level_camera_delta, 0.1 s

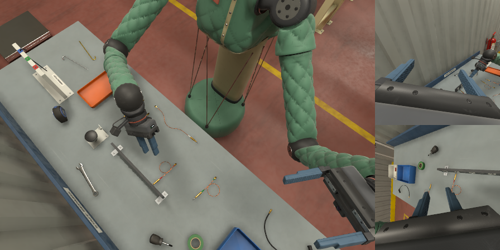R -128 744 217, 25 76 -60, -82 50 29, 40. L 219 428 14, -98 7 -17, -13 37 92, 110. Camera 974, 0 92 39, 100 0 0

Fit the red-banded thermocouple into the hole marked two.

R522544481513509506498 L500500500500500500500
